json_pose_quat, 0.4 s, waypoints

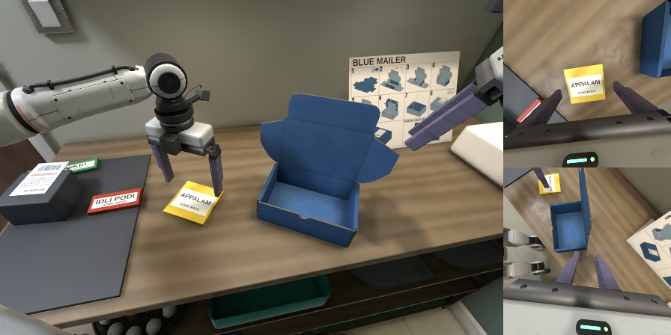R 593 -144 230, 7 41 -91, 96 -28 -5, 39. L 460 297 76, 0 0 -100, -1 -100 0, 128. Base. Head 20 42. Camera 148 30 473, 70 25 -67, 34 -94 0
{"right": {"position": [0.593, -0.144, 0.230], "rotation": [0.145, -0.786, -0.581, -0.154], "gripper": 0.039}, "left": {"position": [0.460, 0.297, 0.076], "rotation": [0.002, 1.000, -0.004, 0.001], "gripper": 0.128}, "base": [0.000, 0.000, 0.000], "head": [0.351, 0.732]}

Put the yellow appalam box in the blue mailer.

{"right": {"position": [0.593, -0.145, 0.229]}, "left": {"position": [0.456, 0.302, 0.063], "rotation": [0.001, 1.000, -0.005, 0.000]}}
